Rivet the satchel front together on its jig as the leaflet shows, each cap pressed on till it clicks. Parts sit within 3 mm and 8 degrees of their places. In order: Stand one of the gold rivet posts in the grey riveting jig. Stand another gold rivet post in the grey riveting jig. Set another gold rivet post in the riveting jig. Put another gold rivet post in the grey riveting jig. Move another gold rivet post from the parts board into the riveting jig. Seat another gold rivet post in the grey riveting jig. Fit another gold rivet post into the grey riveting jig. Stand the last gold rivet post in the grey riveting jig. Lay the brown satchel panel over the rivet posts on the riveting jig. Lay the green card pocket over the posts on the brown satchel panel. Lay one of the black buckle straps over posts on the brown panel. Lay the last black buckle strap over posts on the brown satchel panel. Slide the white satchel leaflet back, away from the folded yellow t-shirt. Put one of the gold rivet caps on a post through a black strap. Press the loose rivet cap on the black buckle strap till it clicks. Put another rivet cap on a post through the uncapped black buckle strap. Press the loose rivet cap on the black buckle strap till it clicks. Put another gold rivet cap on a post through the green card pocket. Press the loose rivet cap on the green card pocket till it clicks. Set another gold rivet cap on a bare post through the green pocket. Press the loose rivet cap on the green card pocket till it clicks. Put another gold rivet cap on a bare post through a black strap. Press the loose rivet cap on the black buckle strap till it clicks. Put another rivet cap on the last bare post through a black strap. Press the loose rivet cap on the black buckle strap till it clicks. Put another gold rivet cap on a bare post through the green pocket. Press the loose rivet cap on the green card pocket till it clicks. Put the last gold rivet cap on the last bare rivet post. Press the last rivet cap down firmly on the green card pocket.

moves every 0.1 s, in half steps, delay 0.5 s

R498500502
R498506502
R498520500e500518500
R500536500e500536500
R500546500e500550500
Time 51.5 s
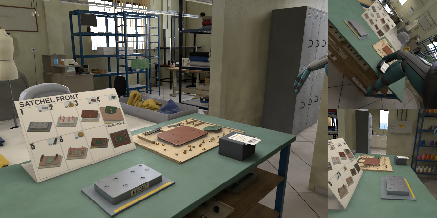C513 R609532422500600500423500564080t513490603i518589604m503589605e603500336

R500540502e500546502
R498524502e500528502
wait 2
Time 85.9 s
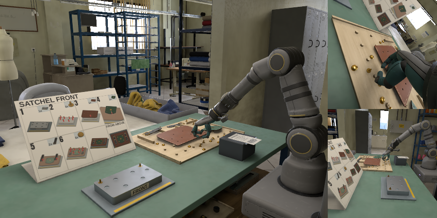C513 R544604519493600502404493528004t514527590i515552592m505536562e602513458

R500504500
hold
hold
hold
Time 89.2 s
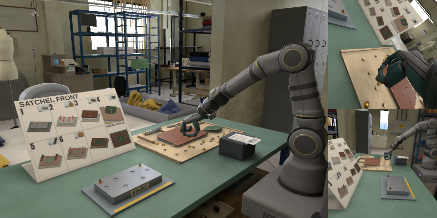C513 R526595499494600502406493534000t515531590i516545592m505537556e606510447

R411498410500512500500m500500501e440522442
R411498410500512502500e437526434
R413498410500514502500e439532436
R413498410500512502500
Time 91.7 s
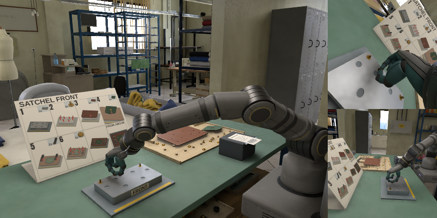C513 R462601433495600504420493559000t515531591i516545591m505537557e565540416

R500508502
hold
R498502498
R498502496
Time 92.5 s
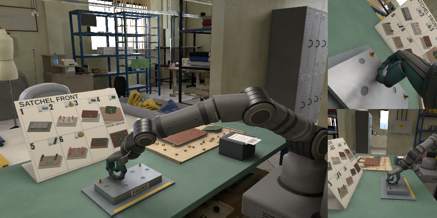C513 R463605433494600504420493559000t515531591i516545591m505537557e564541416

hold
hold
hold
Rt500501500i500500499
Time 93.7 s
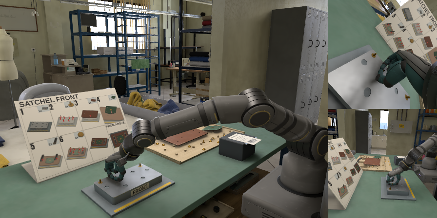C513 R462606432495600504420493559000t515531590i516546591m505537557e564542415

R500498502t500497501
R500492502
R502482504t500499501
R509468509t500501500i500501500
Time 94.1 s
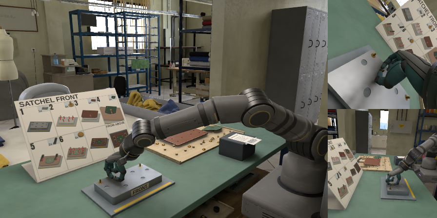C513 R462605432495600504420493559004t515526590i515550591m505537557e564542415

R513458517t500503500i500502500m500499503
R516458521t500503500
R513468519m500499503
R509482513m500500503
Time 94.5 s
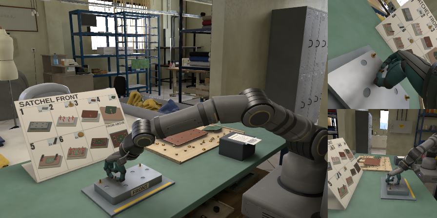C513 R462605432495600504420493559008t515523591i515550592m505537557e564542416

hold
hold
hold
R518498521500498500500
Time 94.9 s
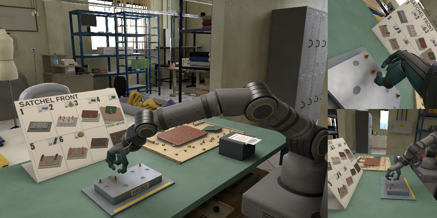C513 R464598435494600504420493559006t515526591i515552592m505536560e566538417

R537498541
R561496568500496500500
R574496583498496500500
R583496592500494500500
R585496594
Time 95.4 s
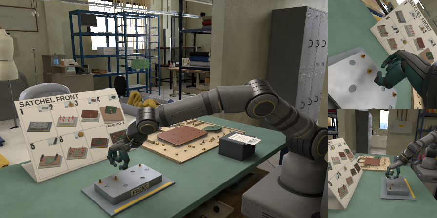C513 R465597436495600504420493559005t515526591i515552592m505536562e567536417

R585498594500496498500
R585498596500496498500
R585498596500494498500
R585496594
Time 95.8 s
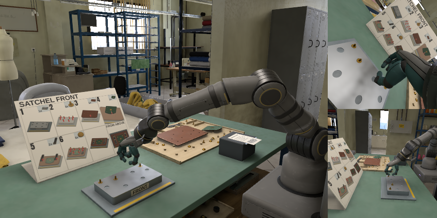C513 R473597445494600504418493557005t515526591i515552592m505536562e573528420

R583496594500496500500
R583496594500496500500
R583496594500494500500
R585496596500494498500
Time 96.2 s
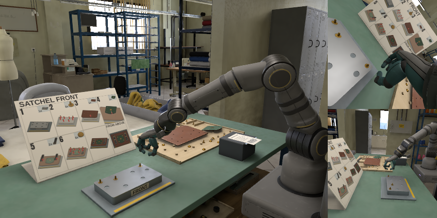C513 R488596462494600504417493555005t515526591i515552592m505536562e583518428

R585496596
R585496596500496498500
R585498596500494500500
R585498596500494500500
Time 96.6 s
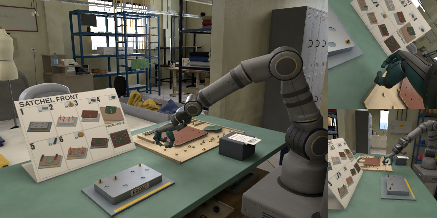C513 R503596479494600504415492552005t515526591i515552592m505536562e593513438

R585496596500494500500
R585496596500494500500
R585498596500494500500
R583504594
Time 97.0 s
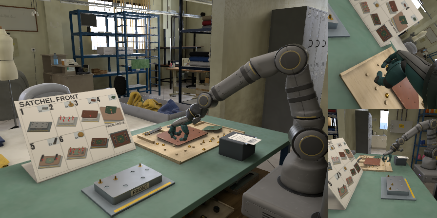C513 R518595495494600504414493550005t515526591i515552592m505536562e601511445

R572522583500496500500
R559540566
R539548545e485516539
R524540526
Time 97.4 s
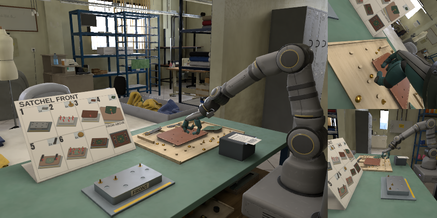C513 R533595512494600503412493546005t515526591i515552592m505536562e605510450

R511524511
R504510504
hold
hold
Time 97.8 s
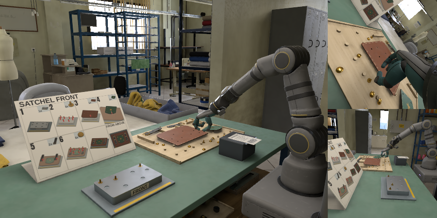C513 R547598527493600503410493544005t515526591i515552592m505536562e605512458

hold
hold
hold
R496510494
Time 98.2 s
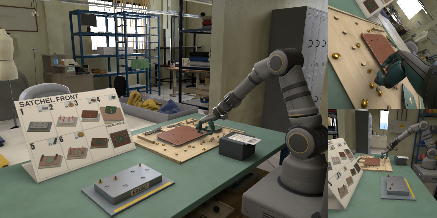C513 R550603530493600503410493544005t515526591i515552592m505536562e603514461

R493522486
R493534482
R495538484
R497530490
R498520496
hold
R500504500
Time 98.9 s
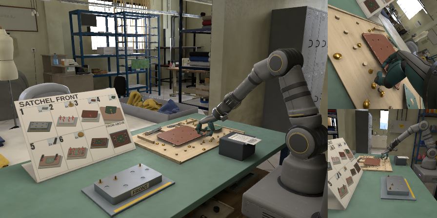C513 R549605529493600503410493544005t515526591i515552592m505536562e603514461

hold
hold
hold
Rt499505499i500495500
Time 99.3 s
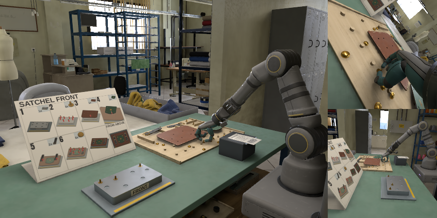C513 R548610527493600503410493544005t515526591i515552592m505536562e602515463

hold
Rt500504500i501495500
Ri501495500
Rt500502500i500495500
Rt500498500i500499500
Rt500501498i500498498m500500499
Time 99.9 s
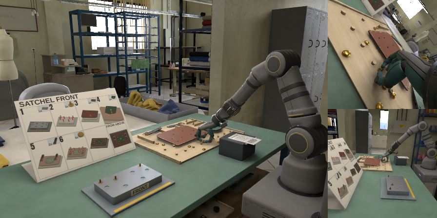C513 R548611527493600503410493544002t514528591i515550592m505536562e602515463

Rm500500498
Rt501504499i501497499m500500497
Rm500500497
Rm500500497
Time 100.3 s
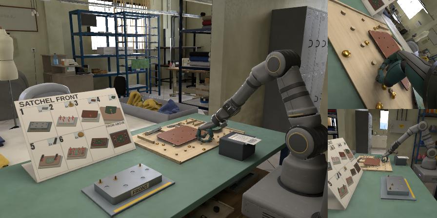C513 R548611527493600503410493544000t514531591i516546592m505536562e602515463

hold
Rt500502499m500500498
hold
R500492500
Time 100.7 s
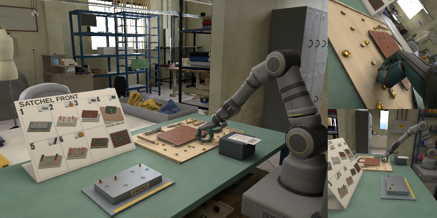C513 R548611527493600503410493544000t514531590i516545591m505536560e602515463

R500476500
R493450492
R483422481
R463416461500506500500
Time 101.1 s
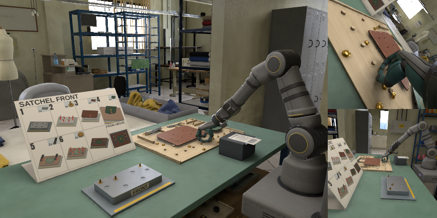C513 R548611527493600503410493544000t515531590i516545592m505537557e602515463

R441434436500512498500
R426462417500520498500
R417484408500524498500
R417494408500526500500
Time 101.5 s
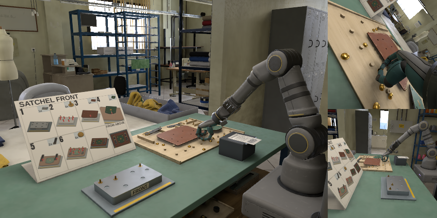C513 R548607527493600503410493544000t515531590i516545592m505536556e603514461

R420498414498524502500
R424498417498522502500
R422498413498524502500e463504461
R415498408500526502500e452508451
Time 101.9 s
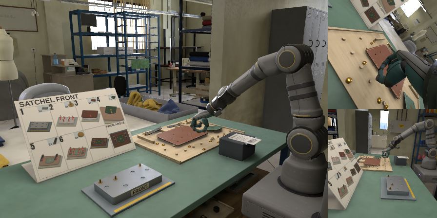C513 R539595517495600504413494549000t514531590i516545592m505536556e606510450

R409498402502528502500
R407498398502528502500
R411498400502526500500
R411498400500526500500
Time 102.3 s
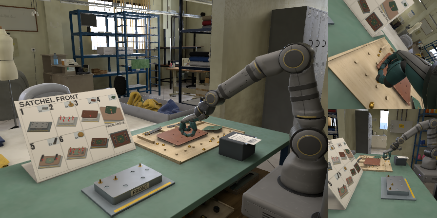C513 R525595501495600504421494562000t514531590i516545592m505536556e604510445

R411500400500526500500
R413500402500526502500
R413500402500526502500
R413502404500526502500
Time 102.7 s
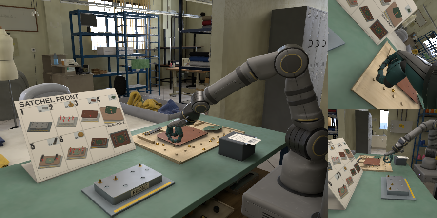C513 R510594484496600505432493573000t514531590i516545592m505536556e594512436

R419516410498522500500
R430530421498516500500
R452536445
R471532466500504502500
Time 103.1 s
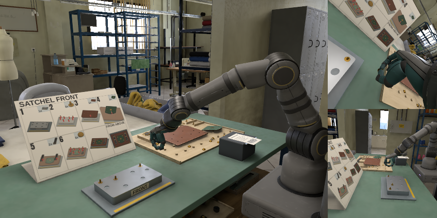C513 R492594464497600506447493585000t514531590i516545592m505536556e579521424

R487518487
R496508496
hold
hold
